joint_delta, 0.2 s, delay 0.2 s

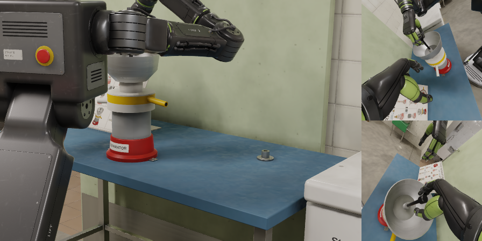R joints 79 39 -49 117 82 -89 20, 428 -84 368, 3 1 -100, 62 79 2, 37, tips 15 21 124, 24 73 126, 6 73 125, -10 41 62, -22 39 58. L joints 98 40 -71 79 119 -88 -43, 493 142 395, -1 0 -100, 0 100 0, 78, tips 15 -1 125, 24 -94 126, 6 -94 126, -10 -40 66, -21 -39 60. Torso joints 433. Base. Camera -1244 -705 524, 94 26 -22, 27 -96 1

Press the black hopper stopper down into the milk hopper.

R537485516466539475478499t500499500i500499499m500499500r500500503l501500502 L500500500500500500500501t499501500i500500500m500500500r500500499l501500499 B500500500
